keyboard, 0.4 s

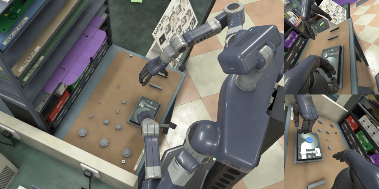R 99 1374 844, 0 100 0, -91 0 -42, 96, tips 15 -18 120, 21 110 122, 4 112 122, -12 113 119, -27 106 101. L 69 1428 620, 1 100 0, 11 0 -99, 22, tips 15 -28 124, 23 -65 125, 7 -65 125, -10 -40 66, -21 -39 59. Base. Camera 2359, 2 88 48, 100 -3 0

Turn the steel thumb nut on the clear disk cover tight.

L> a1 w1 q25 x10 thumb 0 -6 0 index 0 5 0 middle 0 7 0
